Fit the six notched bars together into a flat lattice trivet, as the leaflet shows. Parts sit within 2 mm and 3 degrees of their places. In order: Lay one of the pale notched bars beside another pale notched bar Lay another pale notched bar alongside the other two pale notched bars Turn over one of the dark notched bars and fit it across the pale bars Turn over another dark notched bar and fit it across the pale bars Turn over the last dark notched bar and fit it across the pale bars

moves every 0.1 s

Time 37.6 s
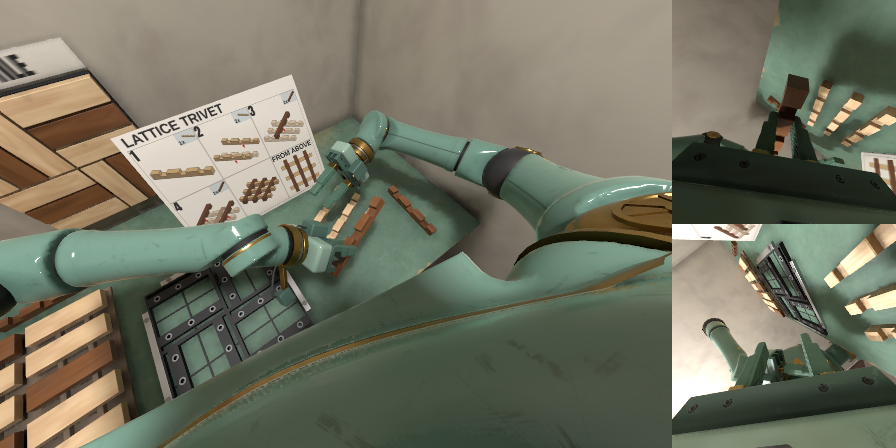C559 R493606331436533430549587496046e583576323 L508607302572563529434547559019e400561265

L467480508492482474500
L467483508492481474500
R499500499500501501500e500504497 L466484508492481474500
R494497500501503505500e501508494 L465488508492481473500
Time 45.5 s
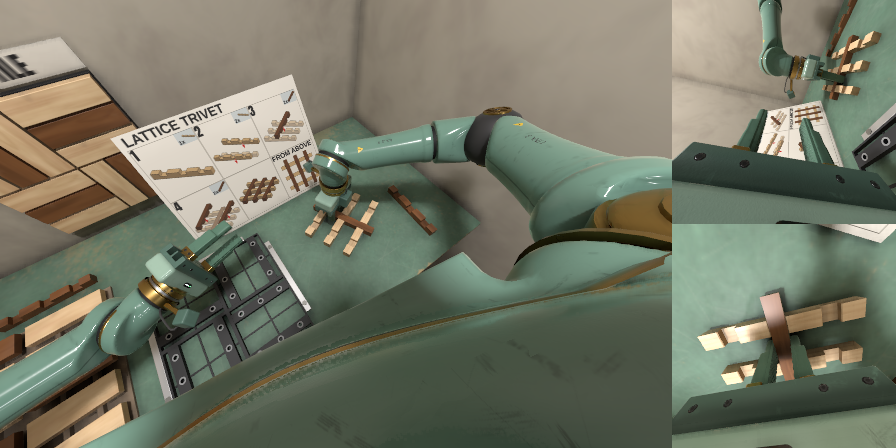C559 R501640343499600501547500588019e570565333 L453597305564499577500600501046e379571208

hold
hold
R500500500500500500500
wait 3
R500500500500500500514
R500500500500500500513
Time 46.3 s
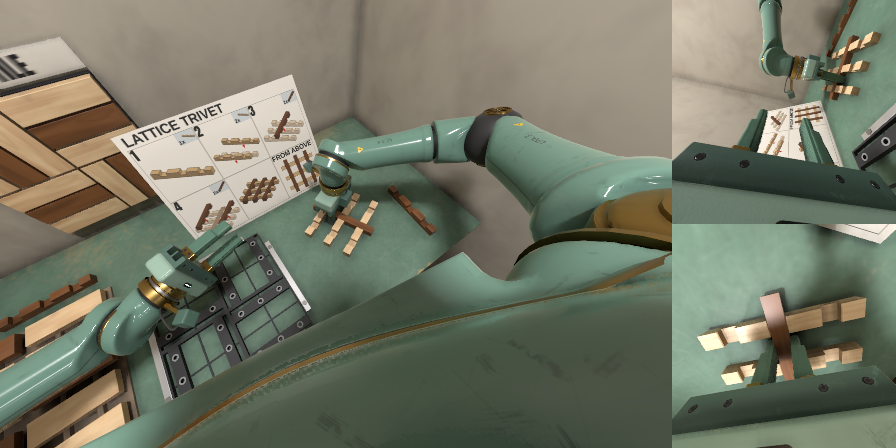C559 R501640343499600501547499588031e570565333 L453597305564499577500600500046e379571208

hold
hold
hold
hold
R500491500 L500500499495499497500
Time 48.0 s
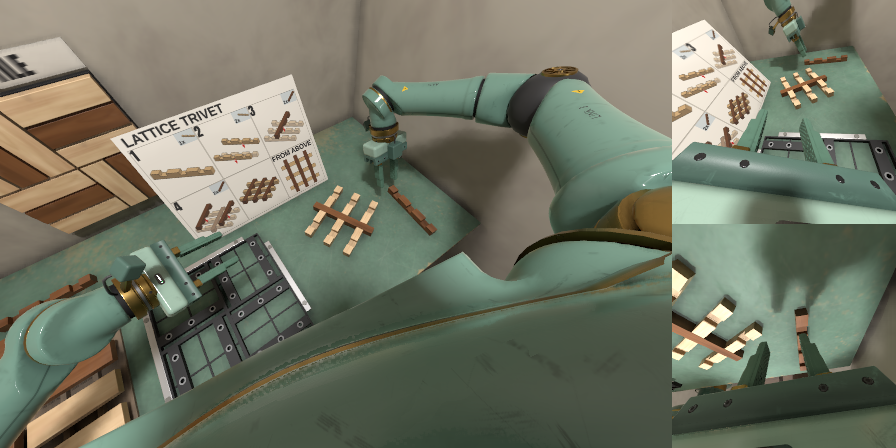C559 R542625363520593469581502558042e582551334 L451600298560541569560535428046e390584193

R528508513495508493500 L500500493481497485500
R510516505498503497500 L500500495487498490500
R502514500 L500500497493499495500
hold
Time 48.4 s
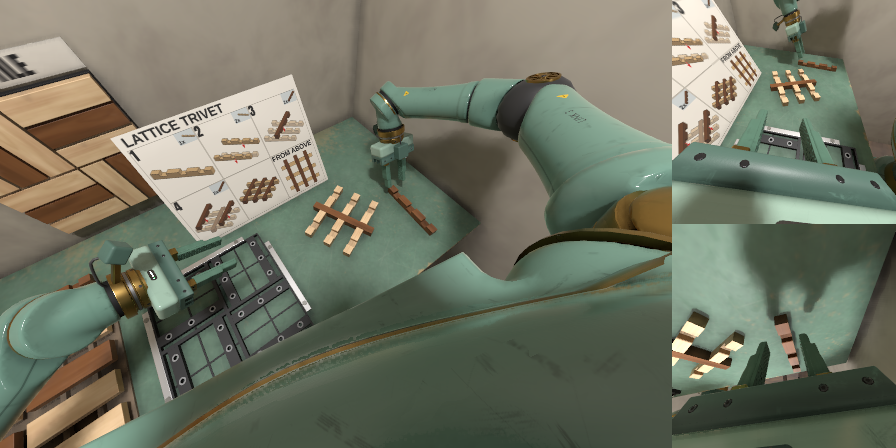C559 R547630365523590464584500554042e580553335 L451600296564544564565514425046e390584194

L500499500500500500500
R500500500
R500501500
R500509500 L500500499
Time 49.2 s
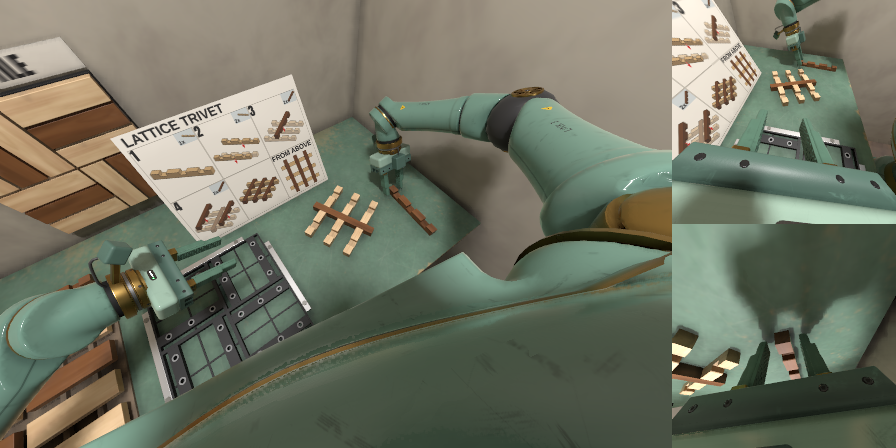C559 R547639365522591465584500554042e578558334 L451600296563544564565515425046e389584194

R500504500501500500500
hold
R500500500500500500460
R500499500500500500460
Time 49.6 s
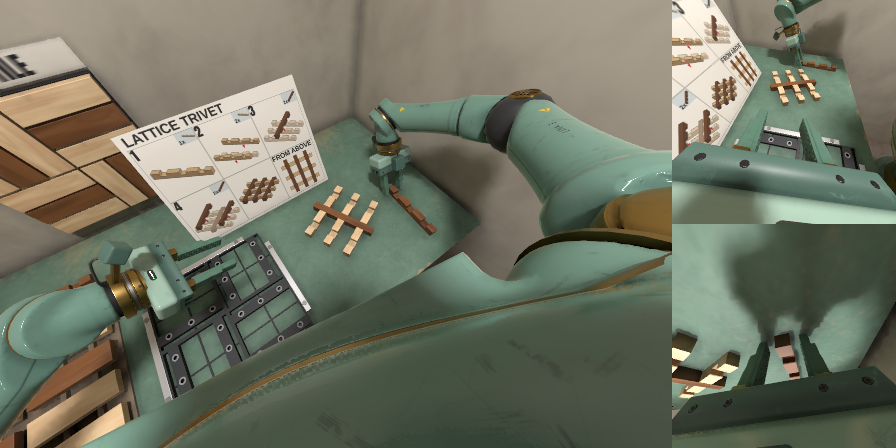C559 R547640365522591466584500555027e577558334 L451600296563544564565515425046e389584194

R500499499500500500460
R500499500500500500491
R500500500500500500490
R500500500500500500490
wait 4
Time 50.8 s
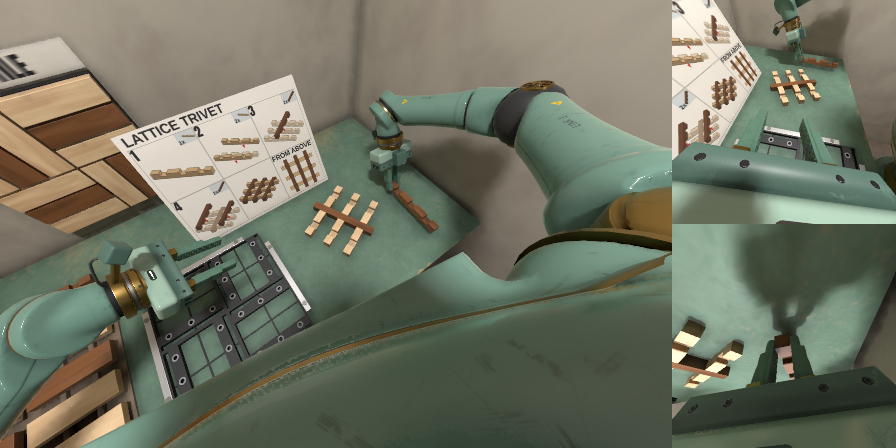C559 R546633364521591465584502555019e580554334 L451600296564544564565515425046e389584194

R474470481493501512500
R461478472489501518500 L500500500499500499500
R456484468487502521500 L501500499496499496500
R455485467487502521500 L503499498492499491500
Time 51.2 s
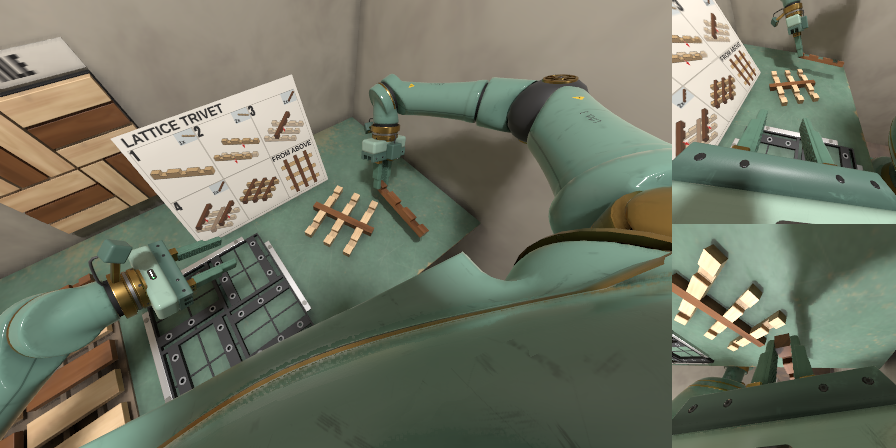C559 R531623354499588453581528551019e584553333 L451600296564544563565511425046e390584194

R455485467487502522500 L505499496485498485500
R455484467487502522500 L506499494480498479500
R455484467487502522500 L507498494477497475500
R455483467487502522500 L507497494475497474500
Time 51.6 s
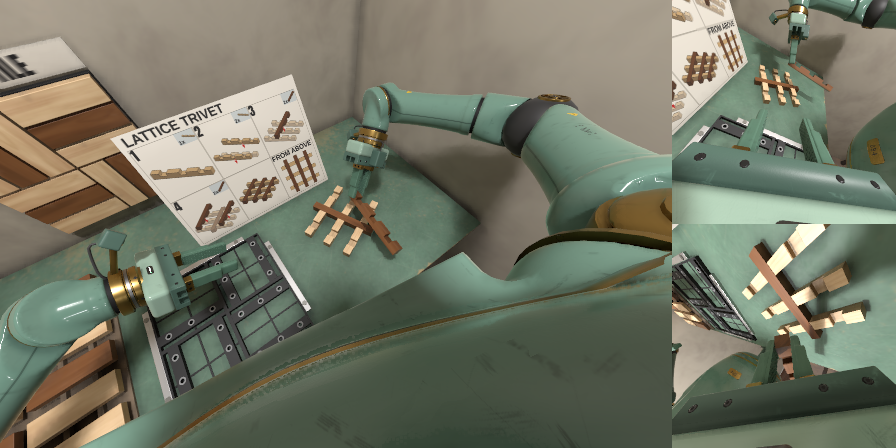C559 R512616340472573438568561542019e584560331 L453600294575539554565471430046e391586195

R455483468487502522500 L507497494475497474500
R455482468487502523500 L507497494475497474500
R456482468487502523500 L507497494475497473500
R457482468487502522500 L507497495475497473500
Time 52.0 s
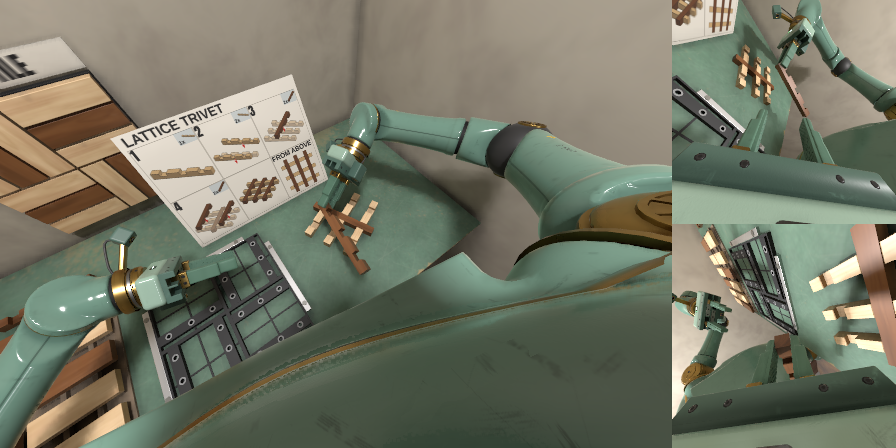C559 R493608326451548427544586527019e581569328 L456599291586525544546425453046e394590196

R457482468487502522500 L506497495475497474500
R458481469487502522500 L506496495475497474500e515512495
R460482471488502521500 L507496496476497475500
R464484474489502518500e477529483 L509497498479497478500
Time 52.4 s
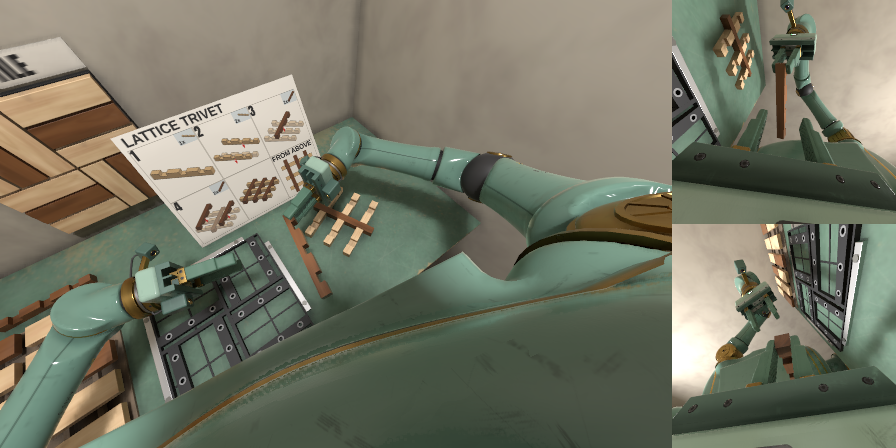C559 R476600313439517422515598510019e573581323 L459597290590506542513401488046e400595194

R473488481491502514500 L515498503487498486500
R482492487494501510500 L518499507
R492496493 L513499506
R497499497 L505500502500500500500
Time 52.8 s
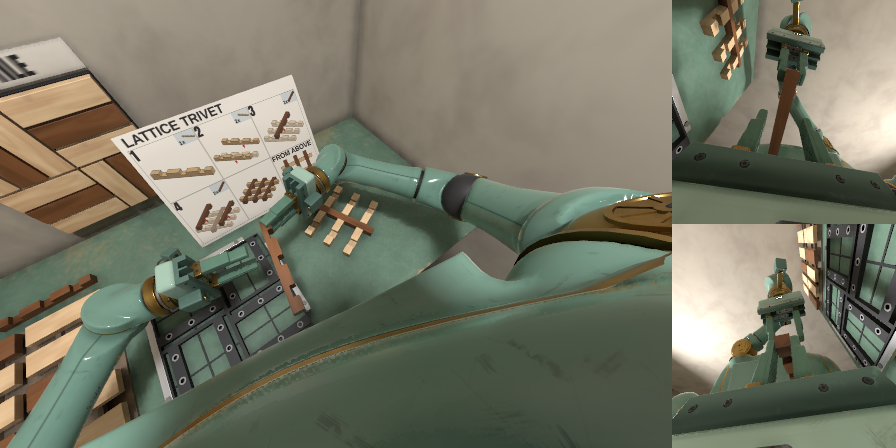C559 R467597307437500422500600500019e567588319 L465597292590500544500400500046e404598196

hold
hold
L509500503
L517500506499500500500
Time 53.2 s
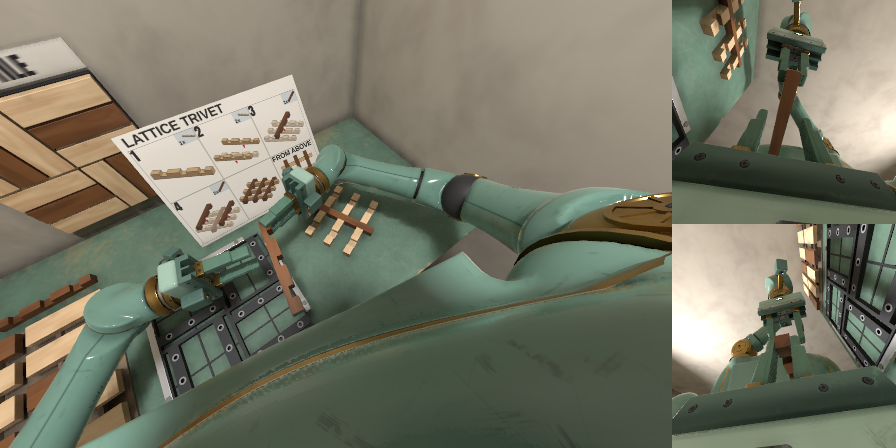C559 R467597307437501422500600500019e567588319 L467597292590500543500400500046e405599196

L520499508
L518499508500499500500
L514500506
L510500504
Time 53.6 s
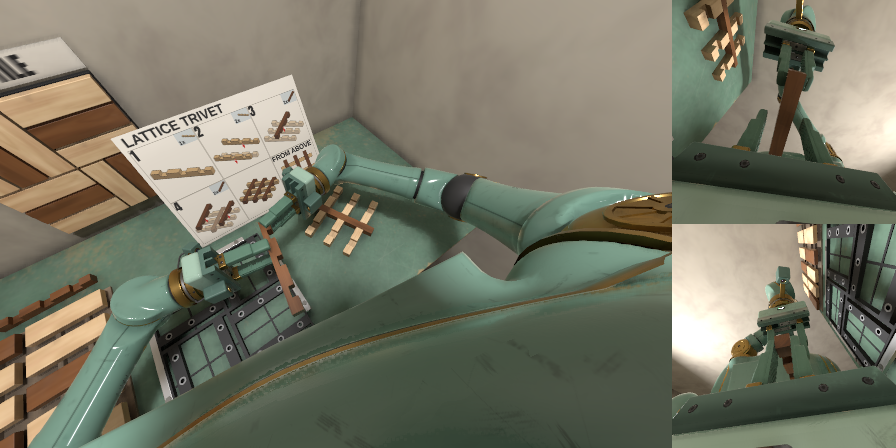C559 R467597307437501422500600500019e567588319 L474597295590500544499400501046e408601200

L505499502
hold
hold
L500500500500500500460
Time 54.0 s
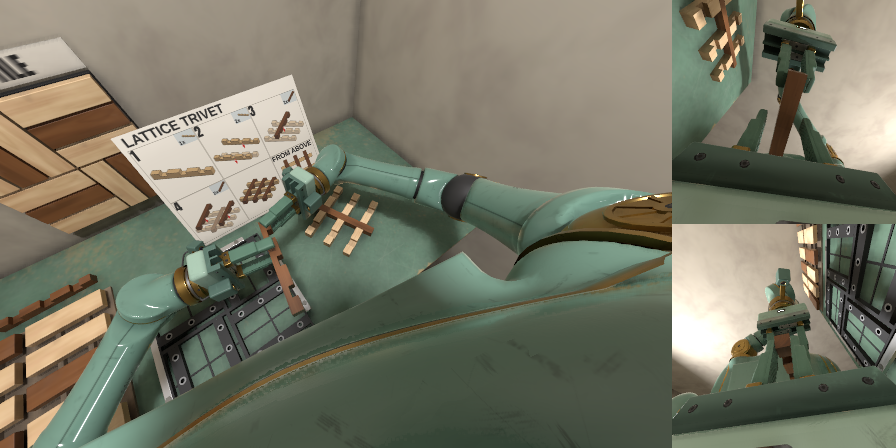C559 R467597307437501422500600500019e567588319 L475597296590500544499400501046e408602201

L500500500500500500460
L501500499500500500460
L500500499500500500481
hold
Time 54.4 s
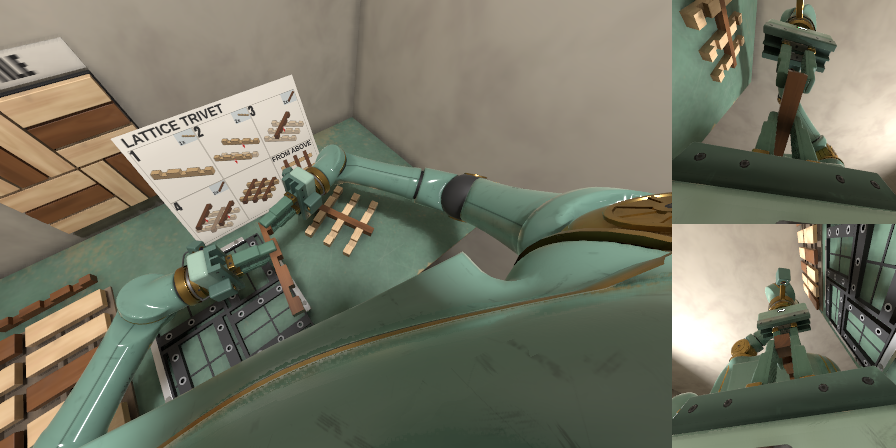C559 R467597307437501422500600500019e567588319 L475597296590500544499400501019e408602201

hold
R500499500500500501527
hold
hold
hold
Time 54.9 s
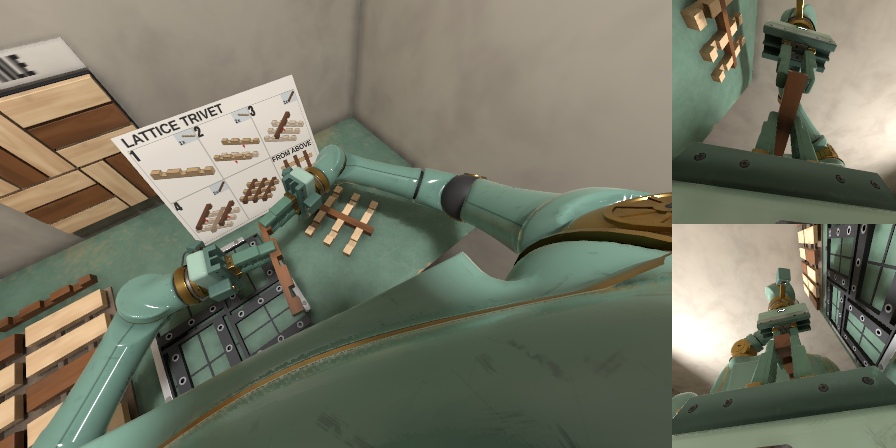C559 R467597307437500422500600501019e567588319 L475597296590500544500400501019e408602201

hold
hold
hold
hold
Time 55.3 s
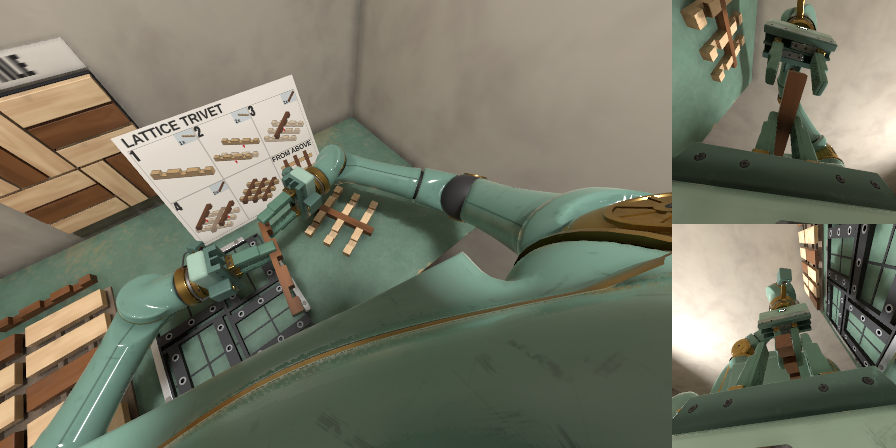C559 R467597307437500422500600500046e567588319 L475597296590500544499400501019e408602201

R507500503 L492500496
R516500507 L486501494499500501500
R527499512 L491507501493497508500
R536498515 L501514511486494515500
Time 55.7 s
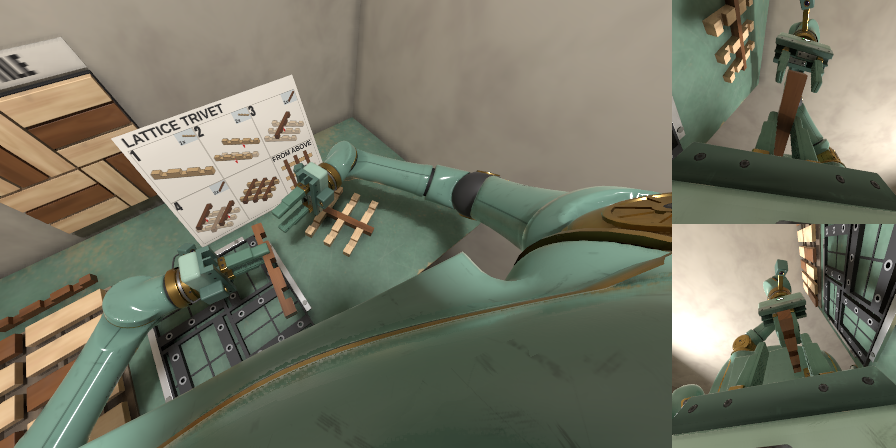C559 R476596311437500422500600501046e572587319 L472599296588510546507401508019e405599200

R546498516 L511519521482492519500e485492529
R554498514 L517521525480491522500e494498543
R558496512 L518521527478491524500e503500555
R557495511 L517521527478490524500e510498563
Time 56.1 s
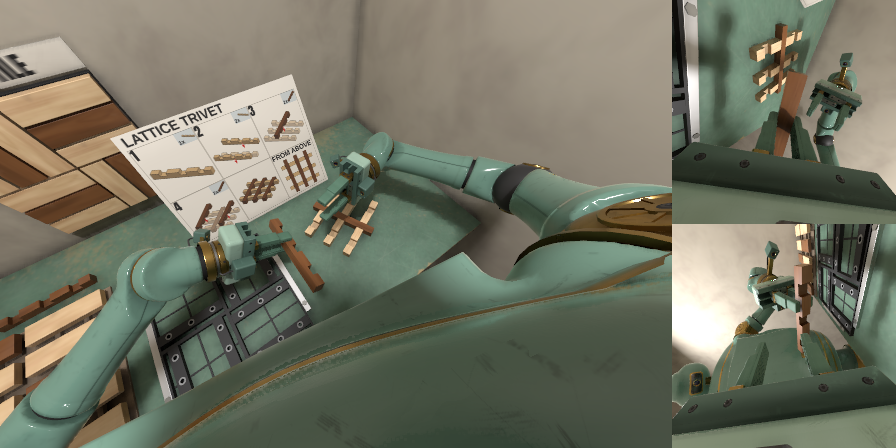C559 R499595317437500423500600501046e588581318 L479608307572551547534415539019e402597217

R554496510 L517521527478489524500
R548497508 L516521526478489524500
R537497506 L516519525478490524500e520469580
R524498504 L517518524477490524500e522453582
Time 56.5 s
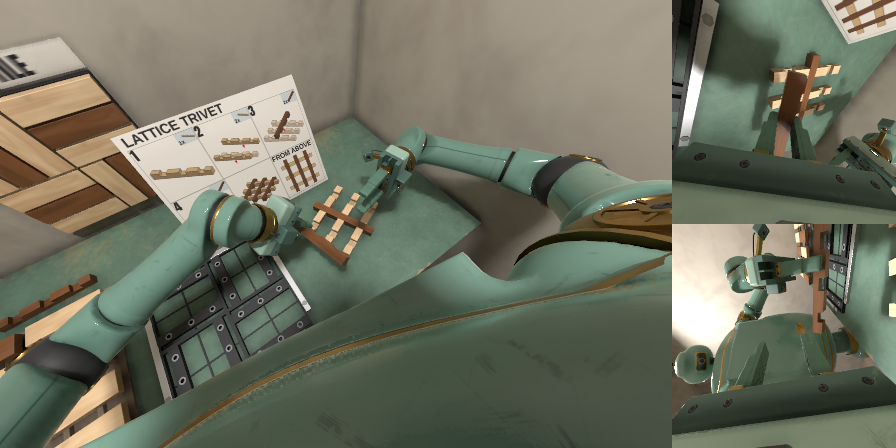C559 R517594321437500422500600501046e601573315 L486618318541585533550448569019e410591248

R512499502 L516517523478490524500e532445578
L515516522479491523500e545445567
L514516520479492522500e556448554
L512516518482492519500e563458538
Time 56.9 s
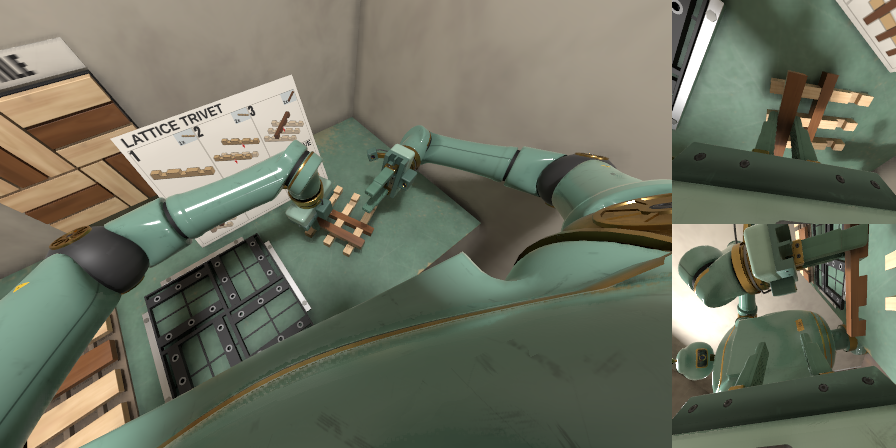C559 R519594321437500422500600501046e602572315 L493626327506600506550492586019e429568278

L507518511490495512500e545481517
L503519504497498504500
L500513500
hold
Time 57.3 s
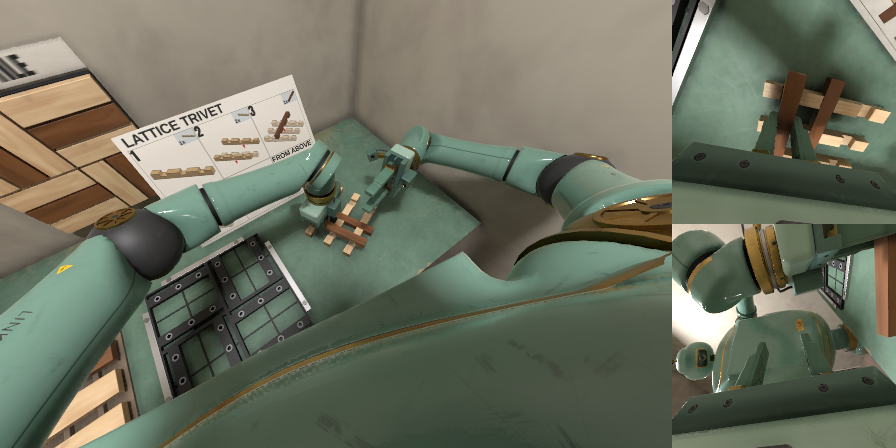C559 R519594321437500422500600501046e602572315 L494632330499600500547500588019e442564282

hold
hold
hold
L499503500
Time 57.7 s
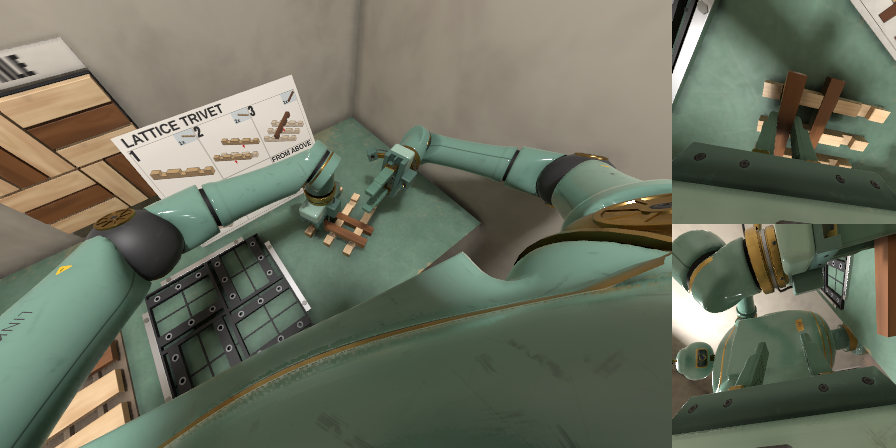C559 R519594321437500422500600501046e602572315 L494632330500600500547500588019e441565282

L498506500501500500500
L499508500
L499508500
L500507500
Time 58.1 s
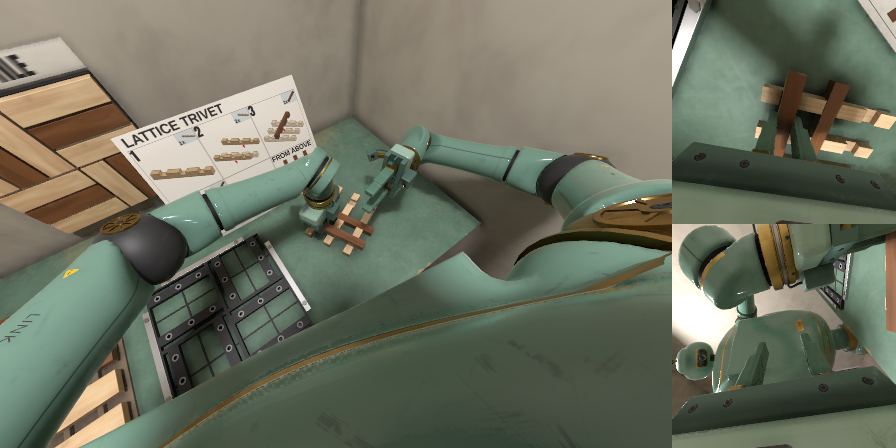C559 R519594321437500422500600501046e602572315 L494636330499600501547499588019e442566281

L500505500
hold
L500500499
hold
L500500499
hold
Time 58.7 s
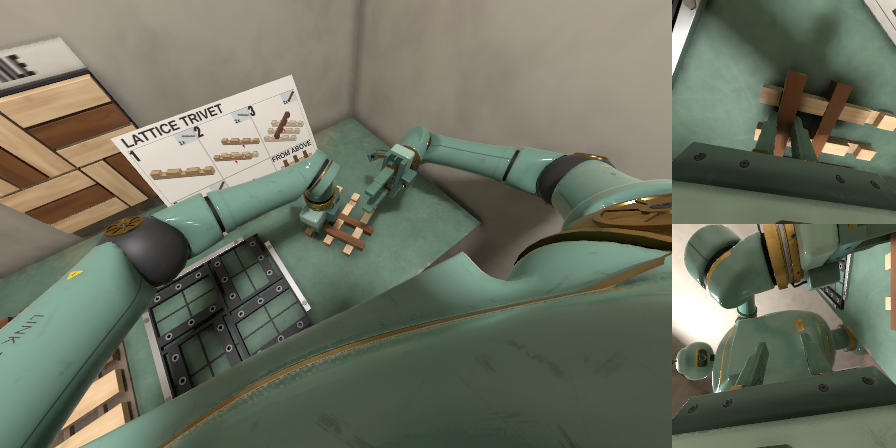C559 R519594321437500422500600501046e602572315 L494637330499600501547499588019e442567281

L500501499
L499503499
L499505500
L500505500
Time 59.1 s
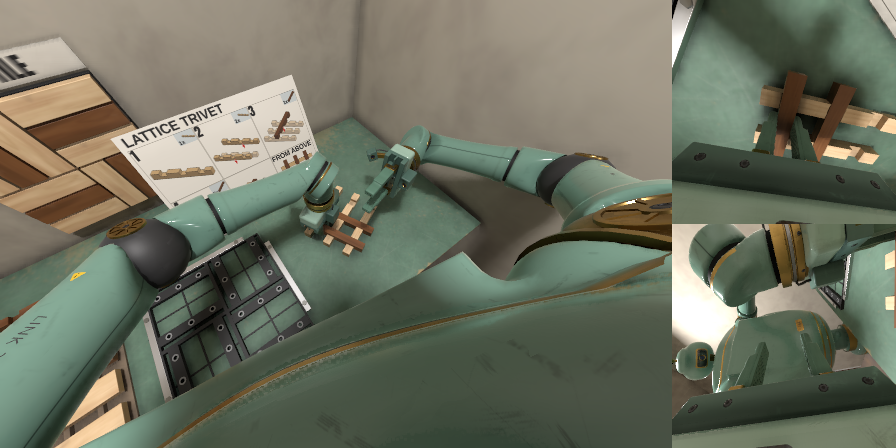C559 R519594321437500422500600501046e602572315 L493639330500600501547499588019e442568280

L500505500
L500505500
L500505499
L500505499
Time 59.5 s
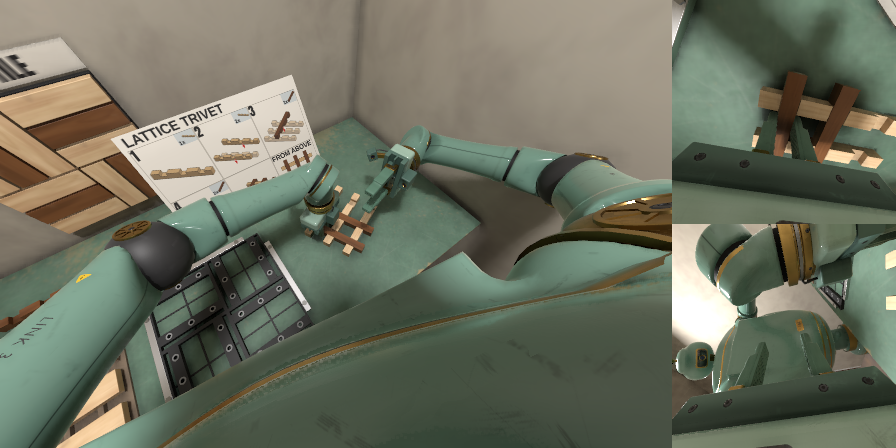C559 R519594321437500422500600501046e602572315 L493641330500600501547499588019e443569280

hold
hold
hold
L500500500
hold
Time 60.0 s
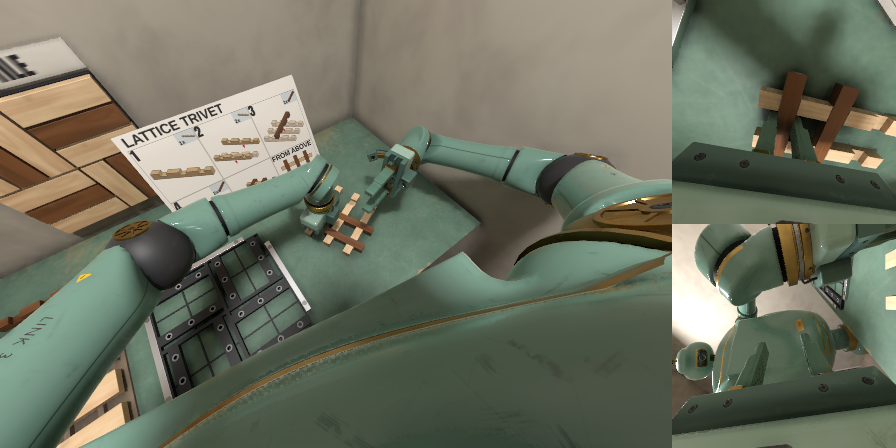C559 R519594321437500422500600501046e602572315 L493640330499600501547499588019e443569280

hold
hold
L500500500500500500515
L500500500500500500513
hold
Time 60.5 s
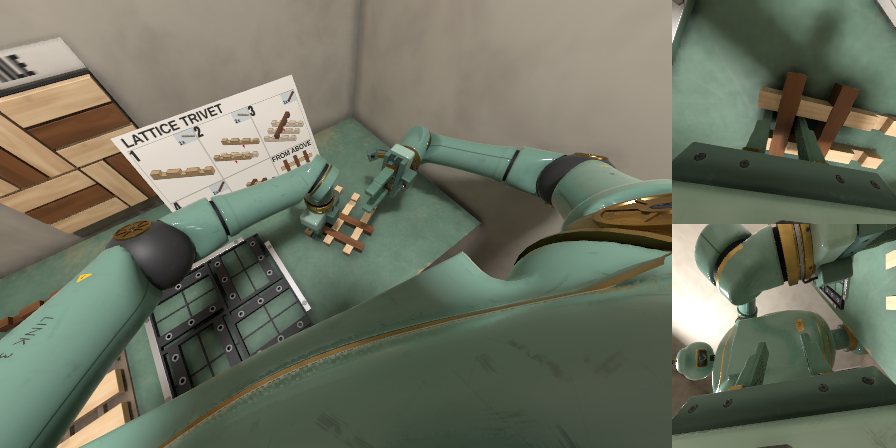C559 R519594321437500422500600501046e602572315 L493641330499600501547499588032e443569280

hold
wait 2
R495500506500504500500 L500491500
R489502514500508500500 L498482499
R481503525500514500500 L490472498500498500500
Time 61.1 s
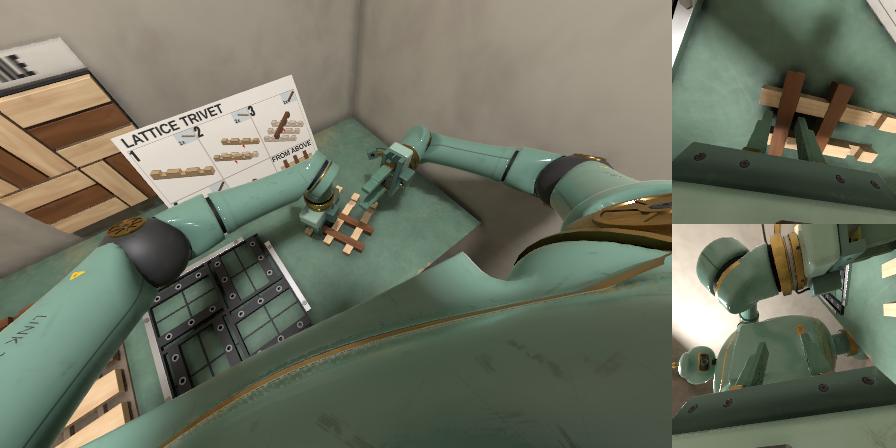C559 R516594324433500426499600501046e601573315 L493637330499600501547499588032e441567281

R474504533500519500500 L480469495500496500510
R471504537500521500500 L463478490500492500500
R473505537499520499500 L448490484499489500500
R479504529500516499500 L440497482499488500500
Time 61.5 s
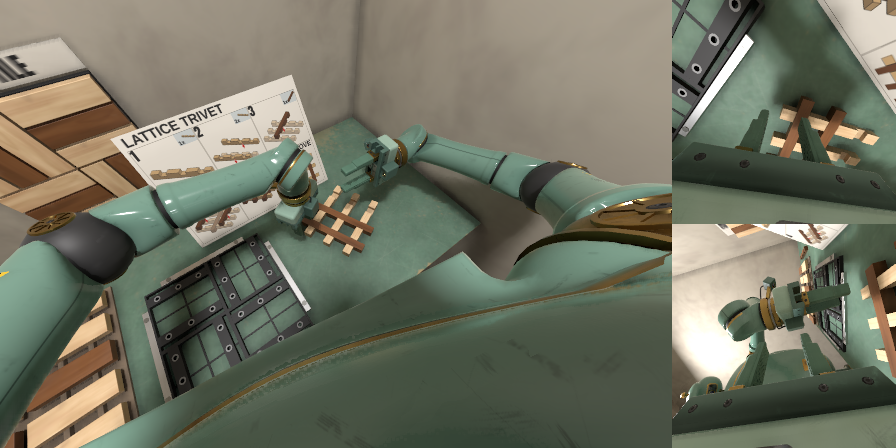C559 R505596339415500447500600500046e597577315 L478628326499600501538499593042e424563278

R486502519500512500500 L439499483499487500500
R493501509500507500500 L440499483499487500500
R498500503 L441499482499488500500
L440499482500487500500
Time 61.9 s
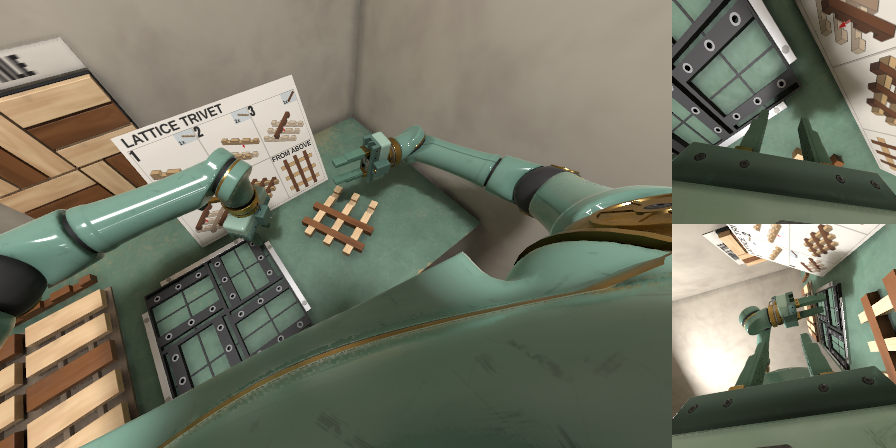C559 R501597344410500457500600500046e596579314 L453627318500600501520499598042e402562266

L440499482500487500500
L440499482499488501500
L440499482499488501500
L441499483499487500500
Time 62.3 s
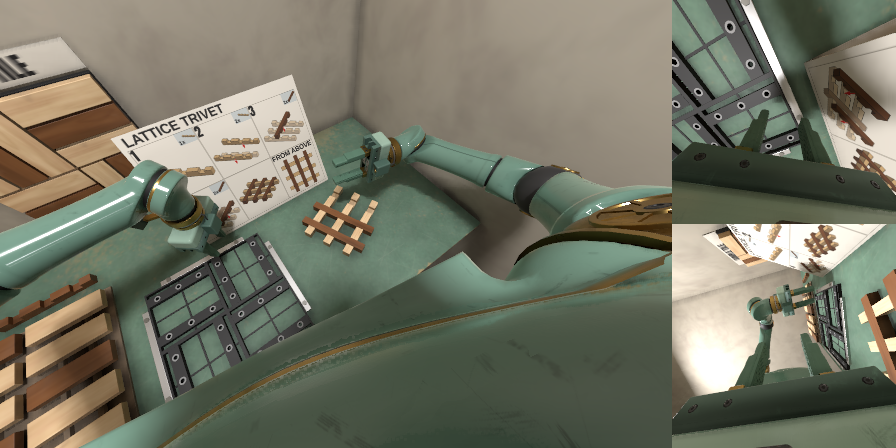C559 R501597344410500457500600500046e596579314 L427627311499600501501499600042e387560251

L441499483499487500500
L440498483500488500500
L441498482500488500500
L441499483500487500500
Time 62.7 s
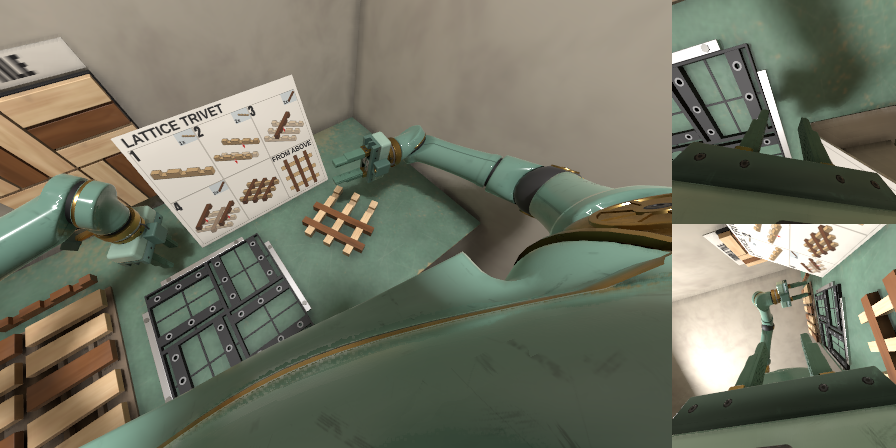C559 R501597344410500457500600500046e596579314 L401626303500600501482499598042e378557235

L441499483499487501500
L441498483499488501500
L441498483500488500500
L441499483500487500500
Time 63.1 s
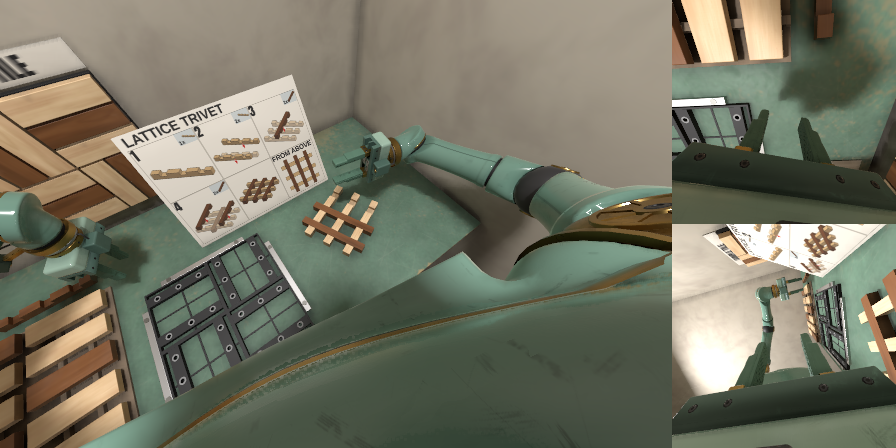C559 R501597344410500457500600500046e596579314 L375626296500600500464500593042e375555225

L441499482500487501500
L441498483500488501500
L441498483500488501500
L445501484500488501500
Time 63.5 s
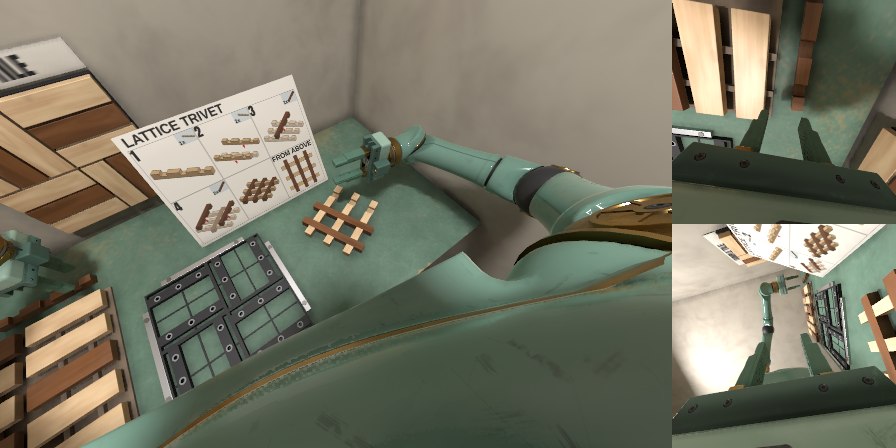C559 R501597344410500457500600500046e596578314 L349625288500600500447500585042e374553222

L453505487500490500500
L471512492500494501500
L490517498
L499512500500500501500
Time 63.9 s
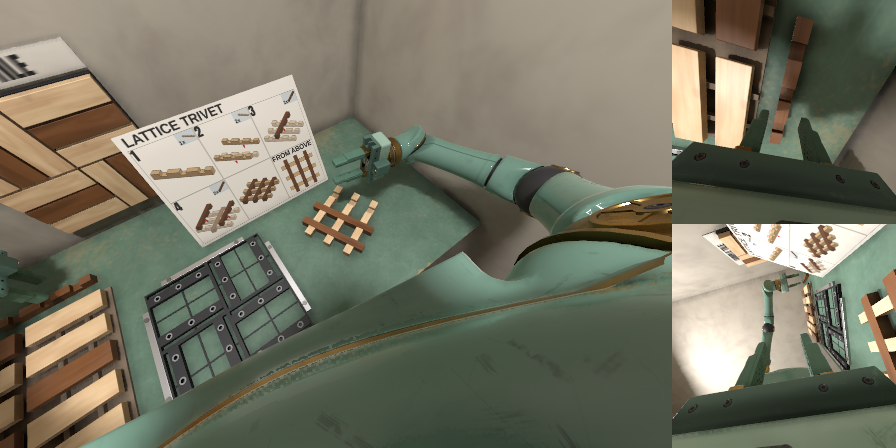C559 R501597344410500457500600500046e596578314 L336630284500600500439500579042e375556227

hold
L501500500
hold
hold
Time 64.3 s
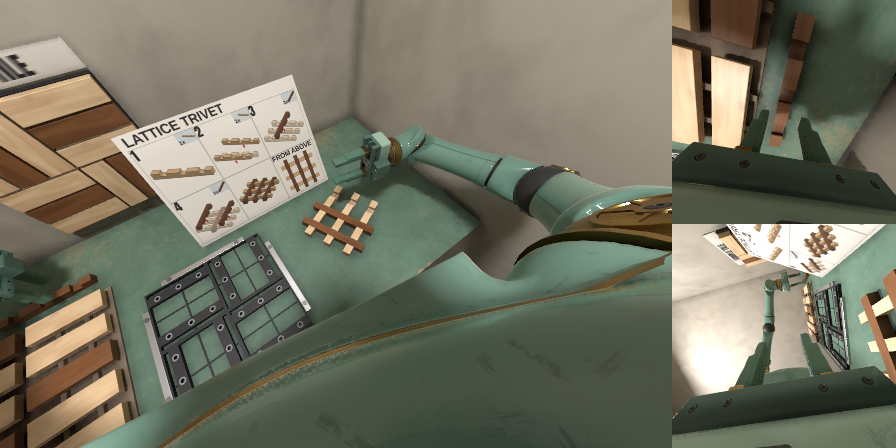C559 R501597344410500457500600500046e596578314 L336631285500600500439500579042e376556227

hold
L502511500
L503521500
L503523500
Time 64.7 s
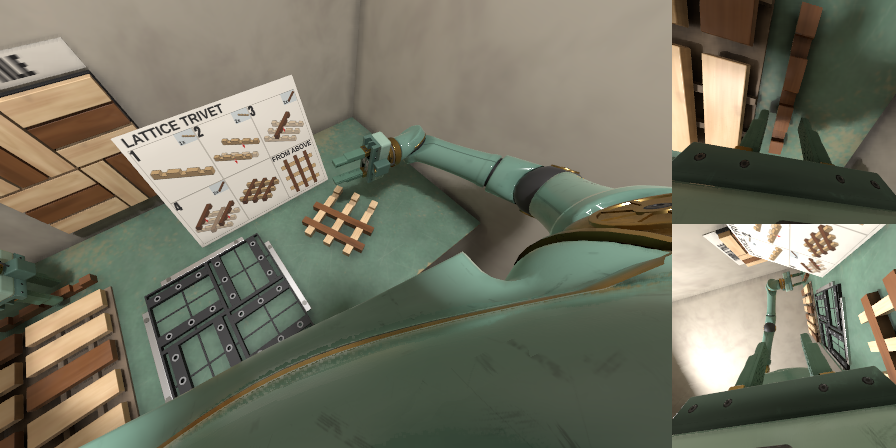C559 R501597344410500457500600500046e596579314 L337637285500600500439500579042e377559228

L501518500
L500510499
hold
hold
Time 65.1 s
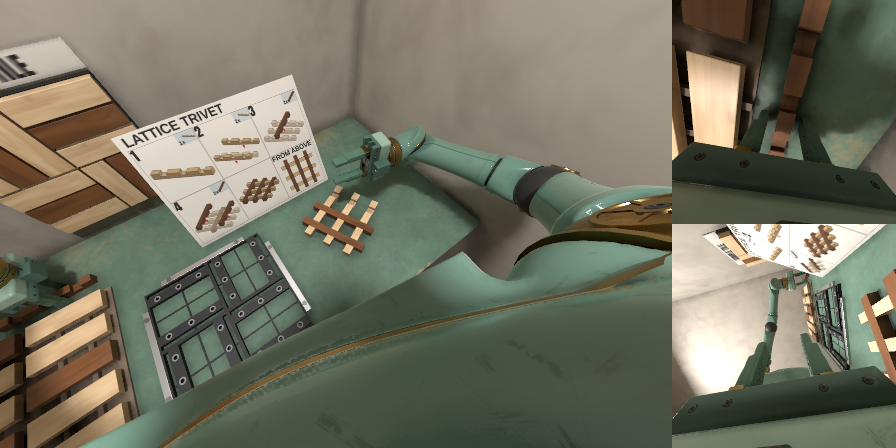C559 R501597344410500457500600500046e596579314 L337641285500600500439500579042e378561230

L500499500500499500460
L500499500500499500460
L500499500500500500467
hold
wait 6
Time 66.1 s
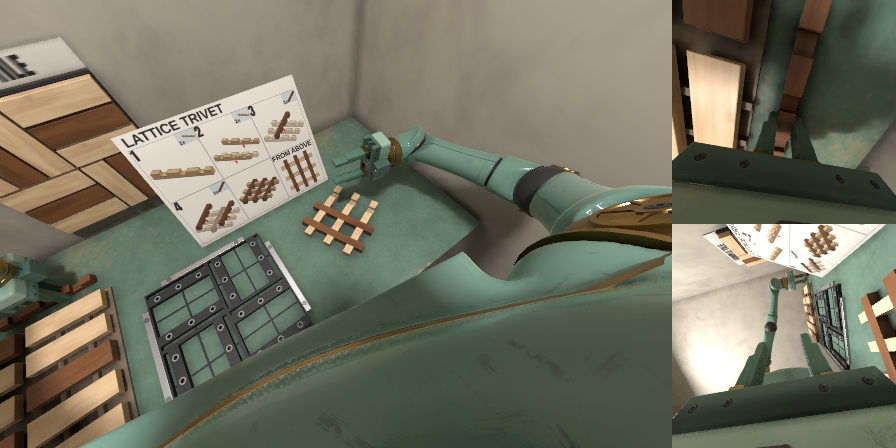C559 R501597344410500457500600500046e596579314 L337641285500600500438500579019e378561230

L500491499
L501481500501500500500
L507471502503502499500
L516466503506505498500
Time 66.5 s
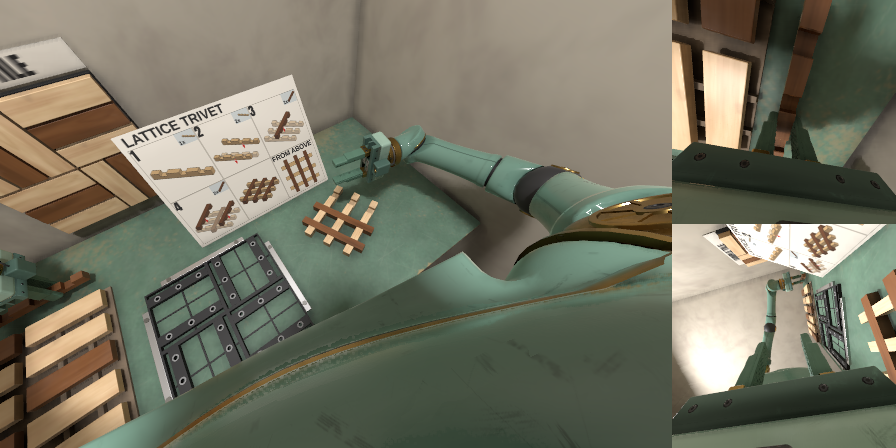C559 R501597344410500457500600500046e596578314 L338634285500600502439499579019e376557226

L530472508511509497500
L544482512516513496500
L552487514519516495500
L553488513520516494500
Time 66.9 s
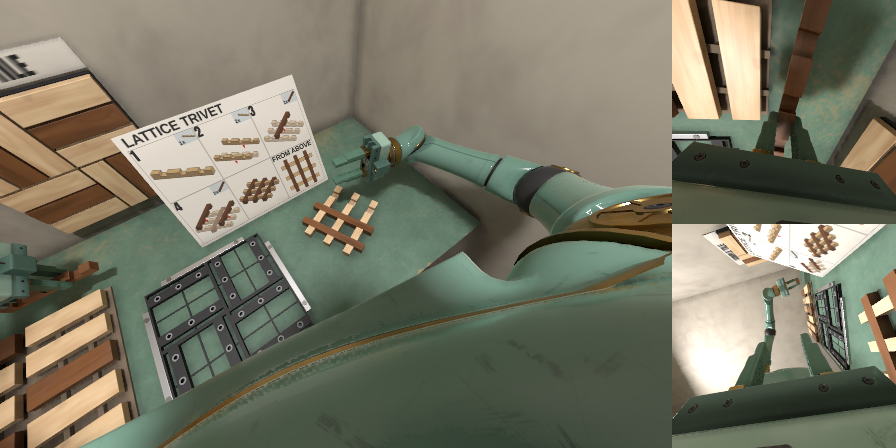C559 R501597344410500457500600500046e596579314 L354625290506597522454483587019e373554210

L553488513521516494500
L554488514521516494500
L554488513520516494500
L554487513520517494500
